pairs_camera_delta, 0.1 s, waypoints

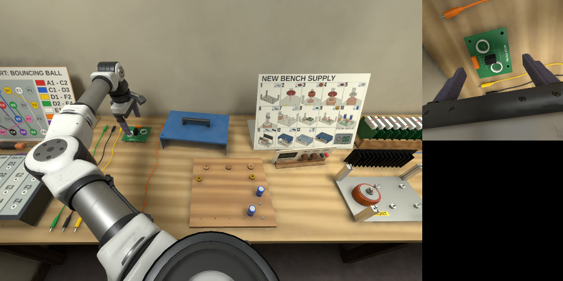R -326 -73 767, 0 67 74, -8 74 -67, 100. Base. Head 0 48. Camera 609, 0 -67 -74

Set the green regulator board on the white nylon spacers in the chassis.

position x=-6 y=+3 z=+11 rotation rx=+0.5 ry=-0.3 rz=+0.0 grip=+4 | base forward=-1 left=+0 turn_left=+0.0 | head pan=-0.1 tilt=-0.4
